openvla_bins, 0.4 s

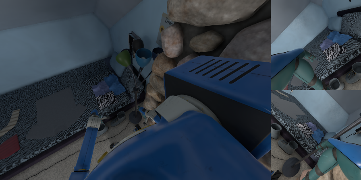R 62 235 892, -2 52 85, -60 -68 41, 96, tips 15 -12 123, 21 106 124, 4 106 125. L -308 226 765, -2 52 85, 61 68 -41, 96, tips 15 12 123, 21 -106 124, 4 -106 125. Base. Head -37 59. Camera 1479, 2 -52 -85

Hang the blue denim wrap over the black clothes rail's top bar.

132 128 129 128 127 129 255 128 128 128 128 128 128 128 128 128 132 127 127 128 127 129 255 128 128 128 128 128 128 128 128 128 130 139 127 128 128
